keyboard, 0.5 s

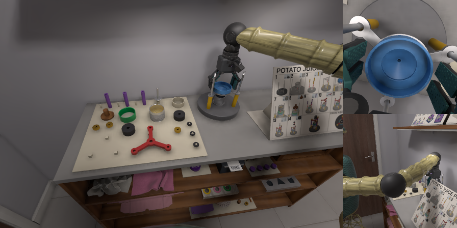R 245 399 655, 0 100 0, -99 0 -13, 99. Base. Head -3 41. Camera 526, 0 66 75, 100 0 0

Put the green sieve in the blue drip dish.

> r62
